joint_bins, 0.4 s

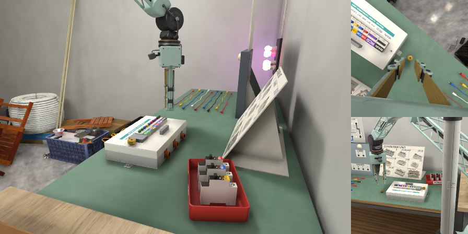R joints -55 58 71 0 52 25, 590 787 953, -1 -1 -100, -49 87 -1, 38. Torso joints 223. Base. Camera 937 -92 1202, -32 89 -31, 94 34 0

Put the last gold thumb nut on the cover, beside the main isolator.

127 137 127 126 119 126 55 128 128 128 128
